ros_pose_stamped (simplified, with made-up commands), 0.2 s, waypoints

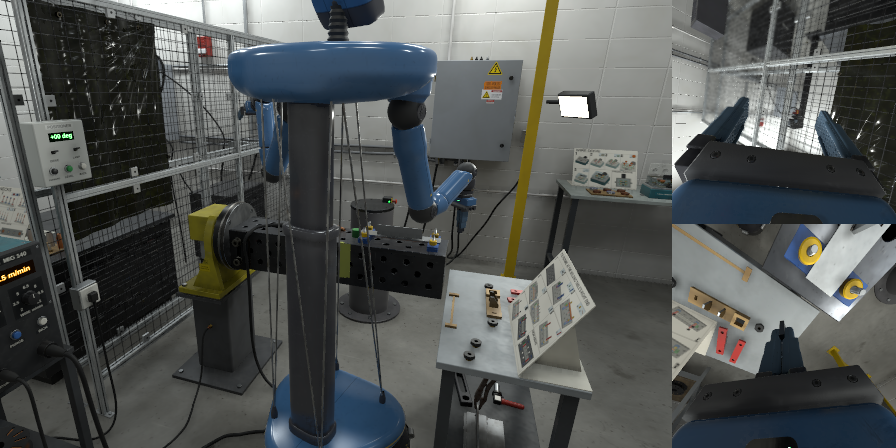R 519 -308 267, 3 -1 -100, 54 84 1, 5. L 346 676 670, 46 78 -42, -86 50 0, 94. Base. Camera -1107 -709 791, 81 50 -31, 53 -85 1
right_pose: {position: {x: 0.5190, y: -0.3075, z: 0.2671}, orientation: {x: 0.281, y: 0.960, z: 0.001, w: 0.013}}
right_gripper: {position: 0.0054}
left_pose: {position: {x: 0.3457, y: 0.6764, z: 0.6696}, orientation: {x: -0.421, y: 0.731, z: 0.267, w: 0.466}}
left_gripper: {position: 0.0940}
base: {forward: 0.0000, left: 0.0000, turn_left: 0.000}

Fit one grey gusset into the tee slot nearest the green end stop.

right_pose: {position: {x: 0.5340, y: -0.2513, z: 0.2738}, orientation: {x: 0.209, y: 0.978, z: 0.003, w: 0.022}}
right_gripper: {position: 0.0002}
left_pose: {position: {x: 0.3457, y: 0.6763, z: 0.6696}, orientation: {x: -0.420, y: 0.731, z: 0.267, w: 0.467}}
base: {forward: 0.0000, left: 0.0001, turn_left: 0.000}
